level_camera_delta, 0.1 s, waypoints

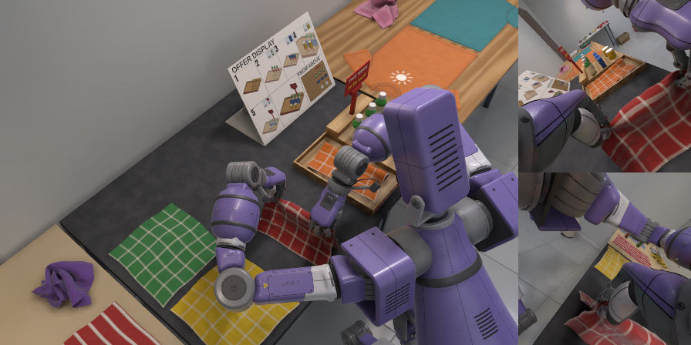R 148 1154 739, 0 100 0, -66 0 -75, 0, tips 15 35 123, 24 46 124, 3 45 125, -12 47 122. L 8 1155 862, 0 100 0, -66 0 -75, 0, tips 17 -46 121, 21 -59 126, 4 -56 124, -13 -53 121. Base. Camera 1256, -2 77 64, 100 3 0

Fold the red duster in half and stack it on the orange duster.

R501480505500500500500t503520492i496488494m501494497r500501500 L500479505500500500500t501488495i499514495m500504498r500499500 B500500500
